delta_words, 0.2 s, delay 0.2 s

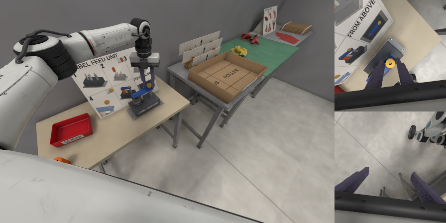R 546 200 58, 0 100 0, -97 0 24, 128. L -101 391 506, 0 100 0, 100 0 -3, 35. Camera 542, 0 78 63, 100 0 0

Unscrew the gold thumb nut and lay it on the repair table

R right 0 tipaway 0 L right 0 cw 50
